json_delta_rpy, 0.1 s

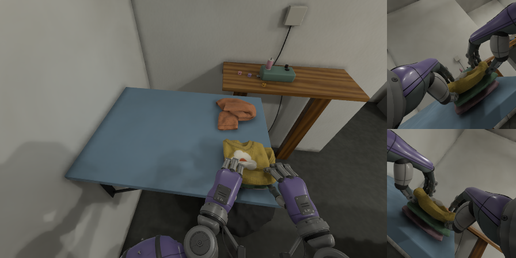R 412 -181 68, 73 23 -64, 60 21 77, 30, tips 15 27 124, 21 72 126, 3 72 126, -13 72 122. L 411 -77 69, 74 -22 -64, -61 20 -77, 32, tips 15 -25 124, 21 -73 126, 4 -71 125, -13 -72 123. Base. Head 8 48. Camera 152 11 544, 66 9 -74, 14 -99 0

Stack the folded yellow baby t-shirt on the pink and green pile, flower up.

{"right": {"position": {"x": -1.2, "y": -0.2, "z": 0.2}, "grip": 0.43, "thumb": {"thumb_x": 0.1, "thumb_y": -0.9, "thumb_z": -0.3}, "index": {"index_x": 0.2, "index_y": -2.5, "index_z": 0.0}, "middle": {"middle_x": 0.0, "middle_y": -1.4, "middle_z": -0.4}}, "left": {"position": {"x": -1.2, "y": -0.1, "z": 0.5}, "grip": 0.42, "index": {"index_x": 0.2, "index_y": 1.6, "index_z": 0.4}, "middle": {"middle_x": -0.1, "middle_y": 1.5, "middle_z": 0.6}}}
